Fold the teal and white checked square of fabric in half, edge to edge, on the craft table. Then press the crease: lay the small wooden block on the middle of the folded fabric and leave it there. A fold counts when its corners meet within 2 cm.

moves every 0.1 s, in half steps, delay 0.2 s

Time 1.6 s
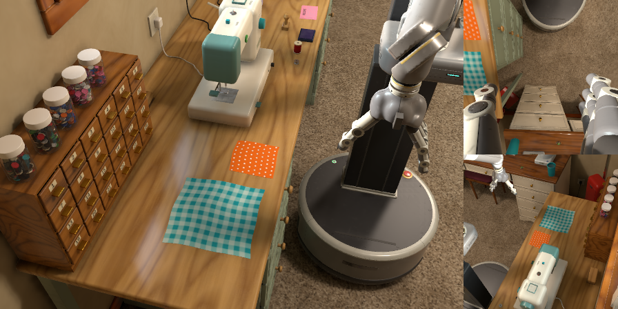C545 R584687440500600500597500474152t500408676i530590678m500590678r470590678e623564513

hold
Ri500503499r500503499
Ri500513494r500513494
Ri500520490r500520490
Ri500528482r500528482
Ri500522485r500522485
Ri500515489r500515489
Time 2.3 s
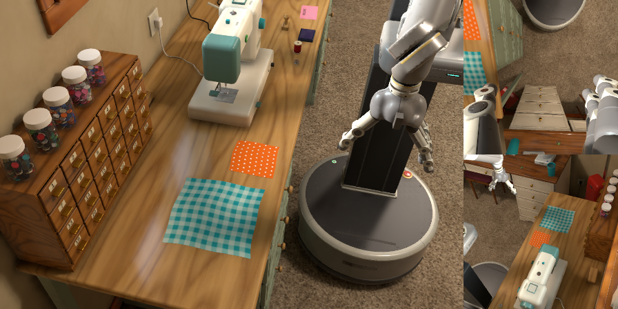C545 R584687440500600500597500474152t500408676i530605672m500590678r470605672e623564513

Ri500508494r500508494
hold
Rt500501500m500499500
R494502501500508500500t500509500m500491500
R483506507500520500500t500512500m500488500
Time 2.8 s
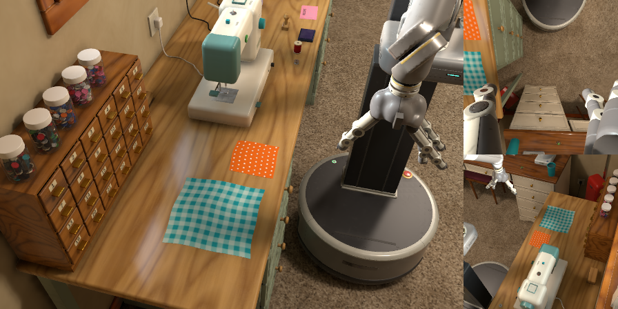C545 R584687440500600500597500474152t500407676i530624657m500590678r470624657e623564514

R475512510500528500500t500511500m500489500
R469514511500536500500t500509499m500490499
R465516511500542500500t500508499m500489499
R461518513500548500500t500507500m500489500
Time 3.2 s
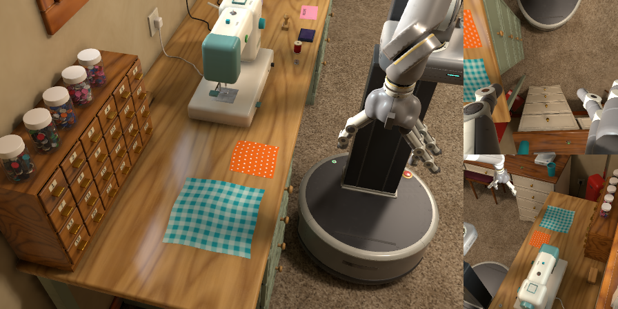C545 R581688442500600500592500462137t500418676i530624658m500579679r470624658e623565513

R456520516500554500500t500507500m500488500
R450522518500558502500t500507500m500487500
R450524518500560502500t500507500m500488500
R450524518498560500500t500508500m500488500
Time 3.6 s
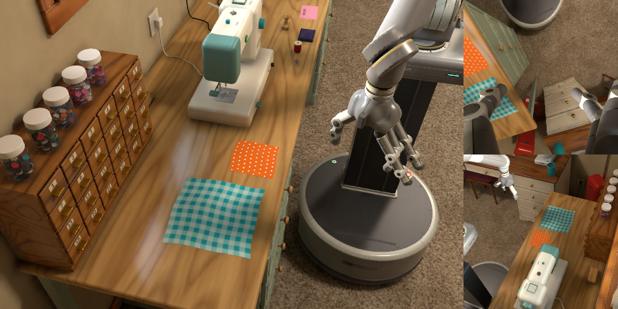C545 R572692445500600500572500430116t500426676i530624658m500566678r470624658e620567509

R450526518498560500500t500508500m500488499
R448526520500560500500t500509499m500488494
R450526518500558500500t500510500m500488489
R451526516500560502500t500510500m500487484
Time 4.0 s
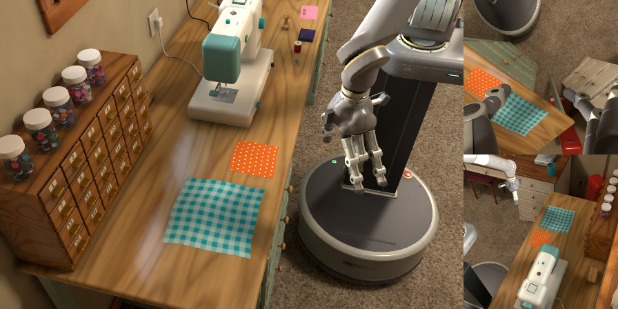C545 R561698449500600500531500405094t500434676i530624658m500551678r470624658e617570505

R450528518500560502500t500510500m500489487e487524469
R450530518500560500500t500510500m500489493e485526467
R450530518500560500500t500511493m500492497e481526468
R448532520500560502500t500512488e478528470
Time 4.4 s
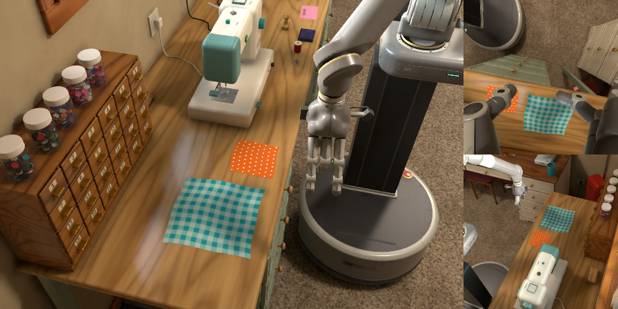C545 R549704453500600500484500401066t500444676i530624658m500534663r470624658e613575498

R448534518498560502500t500512485m500497500e478532472
R450536518498560500500t500513487
R450536518500558500500t500510491
R450538518500560502500t500507496
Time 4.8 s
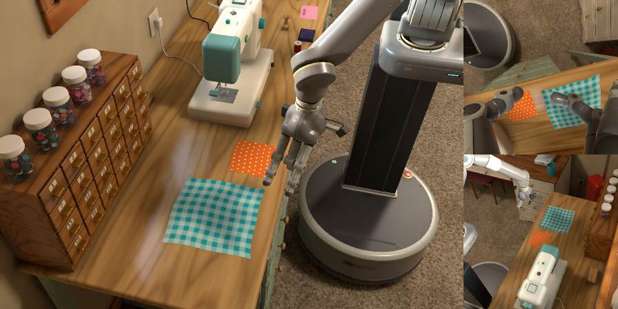C545 R538712457500600500440500420044t500459666i530624658m500527660r470624658e608582491

R450542518500560502500t500505499
R450546518500560502500t500496504i500500499m500494498r500499500
R452552518498556502500t500502501i500501499m500500499r500501499
R457554514498550502500i500502498m500501500r500502498
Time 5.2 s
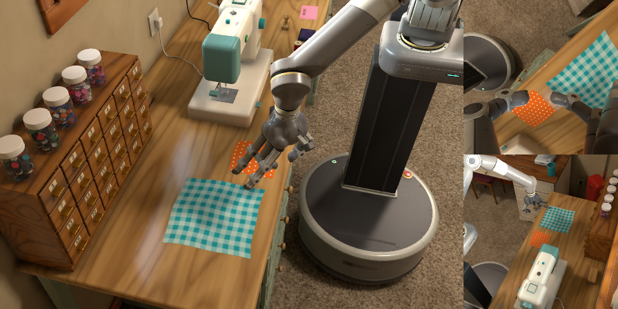C545 R528719460500600501413500451034t500469657i530624658m500526660r470624658e601591484

R463552513500542502500i500503497r500503497
R473548510500534500500i500504496r500504496
R481544506498524502500r500504496
R488538505498514502500r500503497
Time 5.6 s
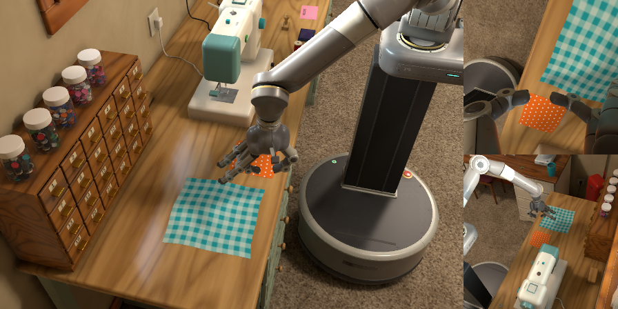C545 R518731464500600500400500491032t500470659i530622660m500525660r470622660e594603479

R494532503500508502500
R498526502
R500516500r500503497
Re500506496
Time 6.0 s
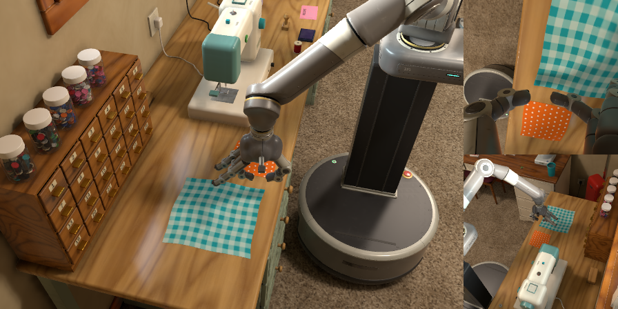C545 R514741466500600500400500509032t500471658i530621660m500526660r470620661e590610477

Rr500503497
Rr500503497
Rr500503497
R499496492500508500500r500507494
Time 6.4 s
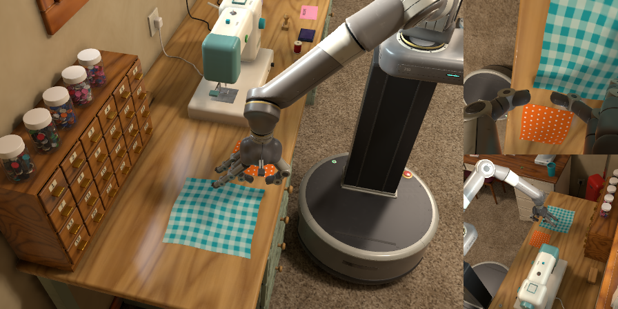C545 R514743466500600500400500509032t500471658i530621660m500526660r470619662e590611476

R498494478500520500500
R495492463500530500500r500507494
R492492455500538500500
R490492447500544500500
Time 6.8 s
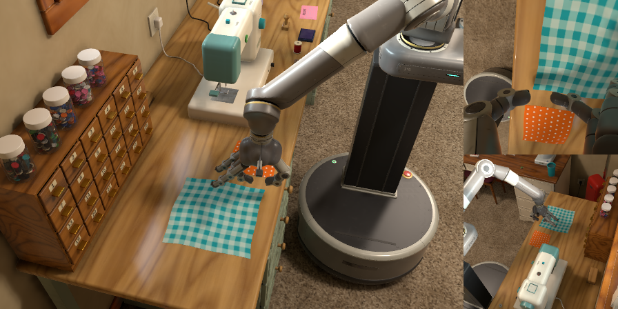C545 R513742463500600500401500516032t500471658i530621660m500526660r470622660e591612475

R489490437498552500500
R490492431498558500500
R488494429500558500500
R488498429500560500500
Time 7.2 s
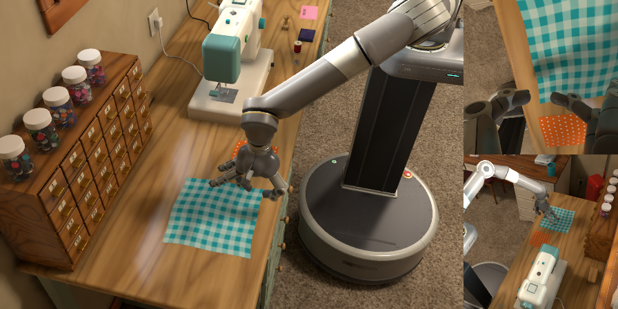C545 R512741453500600500410500544032t500471658i530621660m500526660r470625657e594619470

R488500429498560500500
R488502429498560502500
R486504431500560502500
R488506433498556500500
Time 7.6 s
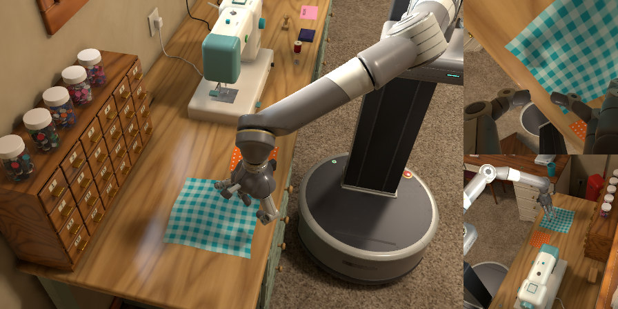C545 R508740435500600500445500583032t500471658i530621660m500526660r470625657e594632465

R489508441498550500500
R490508453498542500500
R491506459498534502500
R493504469498526502500
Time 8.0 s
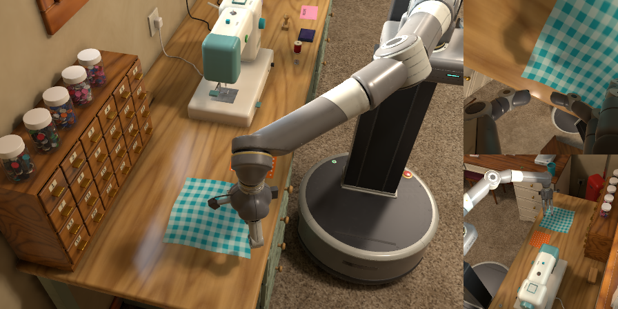C545 R506741421500600501486499599032t500471658i530621660m500526660r470625657e589645465

R496504478498518500500
R497504488498510500500
hold
hold
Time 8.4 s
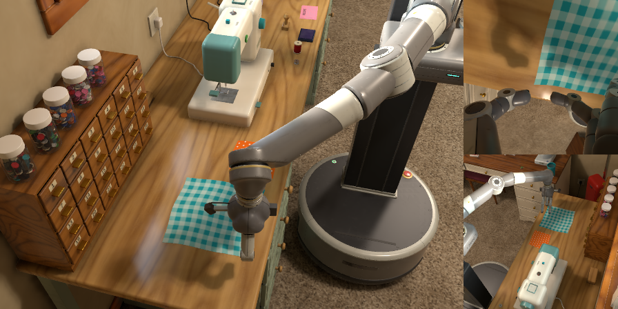C545 R504742414500600501507499600032t500471658i530621660m500526660r470625657e584652468

hold
hold
R498512500
R496526500
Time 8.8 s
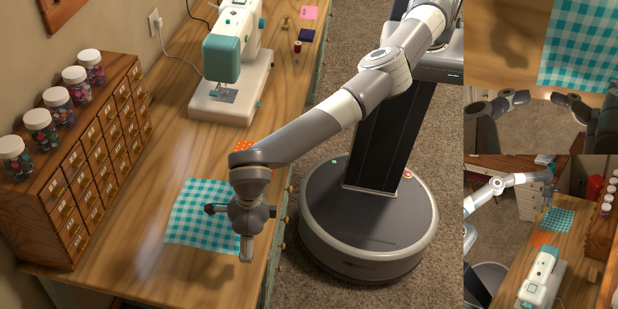C545 R504742413500600500508500600032t500471658i530621660m500526660r470625657e583653468

R496536502
R498540500
R500534500
R498530502
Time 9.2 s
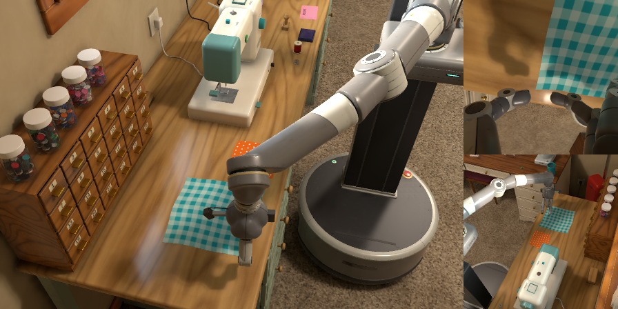C545 R503746413500600500508500600032t500471658i530621660m500526660r470625657e581657470

R498520500
R500514500
hold
hold
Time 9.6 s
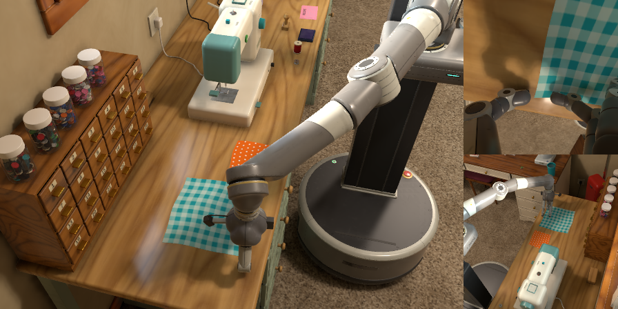C545 R503754413500600500508500600032t500471658i530621660m500526660r470625657e579661471

hold
R500500500
hold
R500502500
R500504500
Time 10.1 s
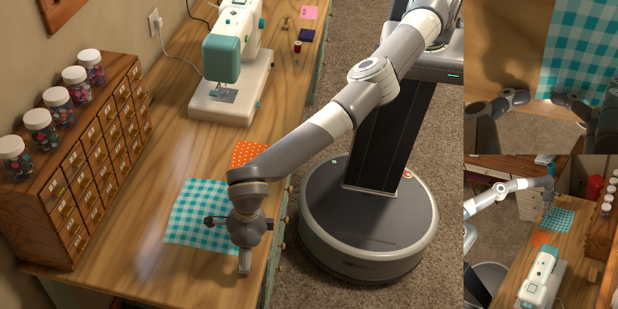C545 R503755413500600500508500600032t500471658i530621660m500526660r470625657e579662471

hold
Ri500505495
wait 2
R500502502t500505500i500503497m500495501
R500500504
R500500506
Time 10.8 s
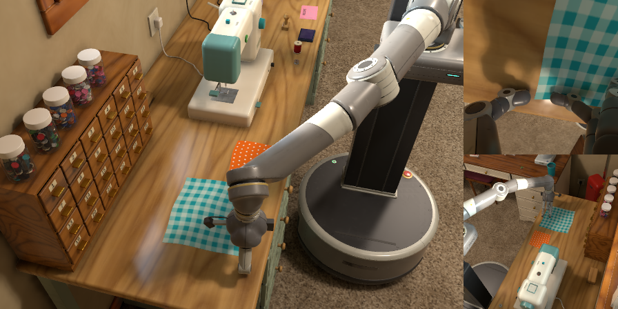C545 R503755413500600500508500600032t500471658i530622660m500526660r470625657e579662472

R501502506t500504500m500495500
R501502506m500495500
R500502506t500503500m500495500
R500502506t500504500m500495500
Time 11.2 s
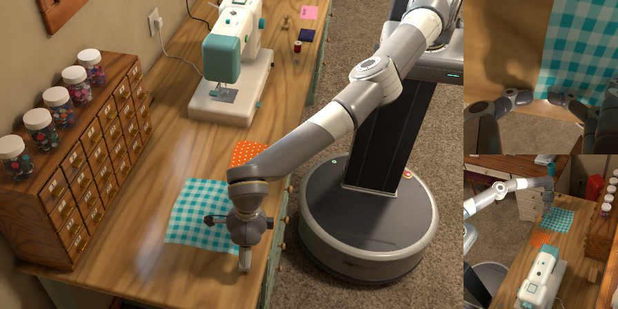C545 R503755414500600500508500600022t500476658i530621660m500521660r470625657e581661470

R500502506t500504500m500495500
R501502506t500504499m500495500
R501502506t500504499m500495500
R500502504t500504500m500495500e510500497
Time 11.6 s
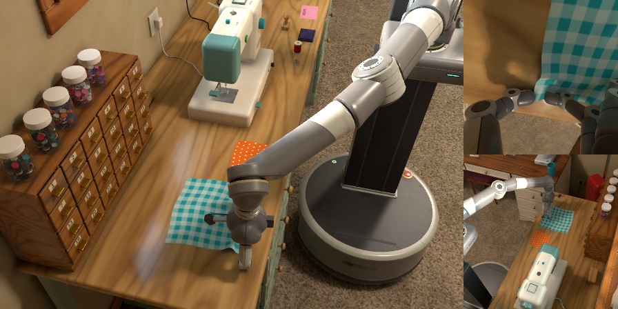C545 R503755416500600500508500600012t500479658i530621660m500515660r470625657e582659470

R500500504t500504500m500495500
Rt500504500m500495500
Rt500505500m500495500
R500500500t500505500m500495500
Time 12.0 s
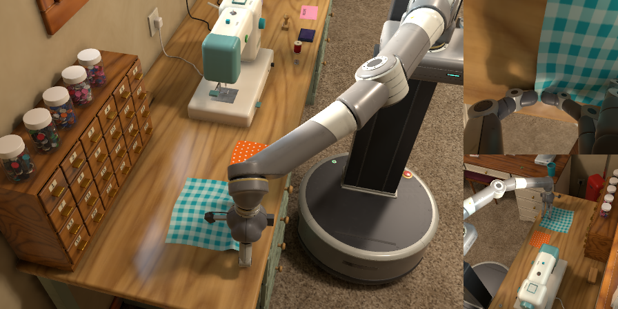C545 R504755417500600500508500600003t500483658i530621660m500510660r470625657e583659469

R500498500t500505500m500499500
R500496500t500503498m500495497r500499500
R500492502t500508495i500500499m500487492r500496503
R498486504504498500500t500512492i500497503m500479487r500493506
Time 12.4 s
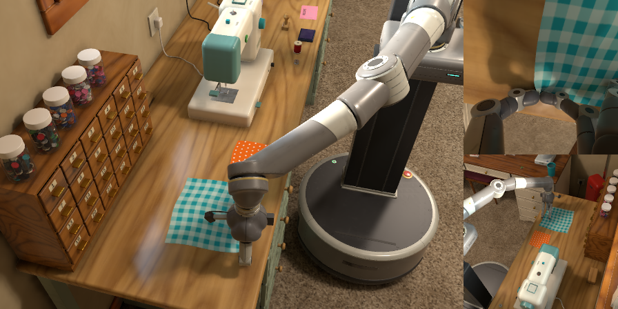C545 R504755417500600500508500600000t500486659i530621661m500508661r470625657e583658468

R495482508506494500500t500513491i500494505m500478486r500492506
R493482513508488499500i500494505m500479486r500492506
R491478517510486499500i500493505r500492506
R488478523512482501500i500494504r500492505
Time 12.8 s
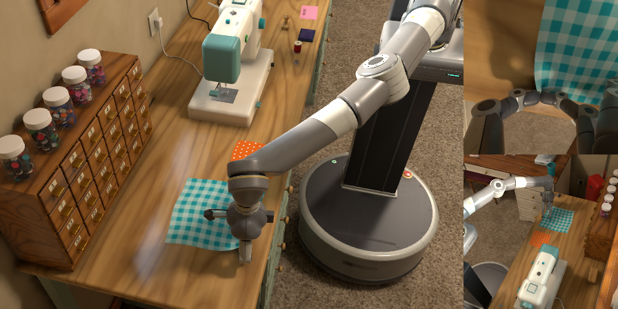C545 R503752418500600502506498600000t500487659i530617664m500507660r470619662e583657468

R486480527512478501500i500496503r500492505
R479482536512474501500i500495503r500492505
R472486546512470501500m500480487r500492505
R468492551510470501500i500498501r500492505
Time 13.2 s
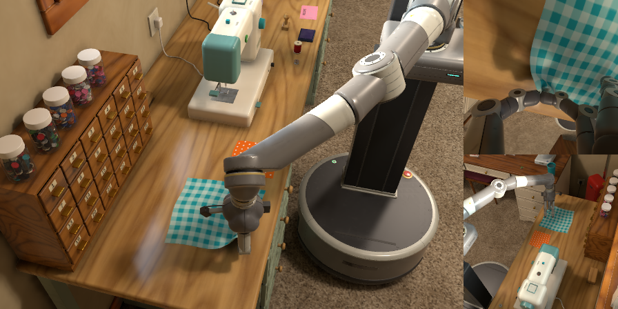C545 R500747423499599511492489599000t500487658i530610669m500507660r470609669e581657470

R463496553506472500500i500497501r500492504
R463502559504478502500i500496502r500494503
R465506563504482502500
R471504562502488500500i500495503r500497501
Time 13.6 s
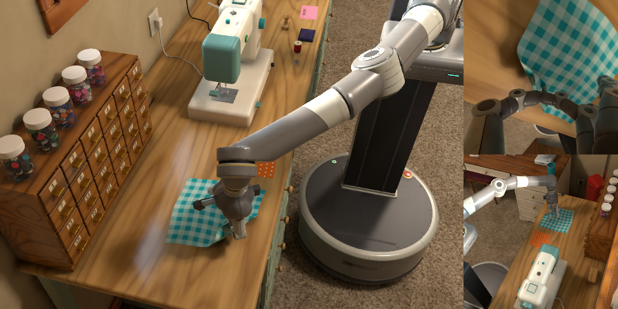C545 R493745434495598516470483594000t500487658i530605671m500506660r470600674e580654471

R475500564i500495502e502484502
R485498563500502502500e511484493
R495494558502506502500t500512493e511478493
R502490550502508500500i500497501e508476497
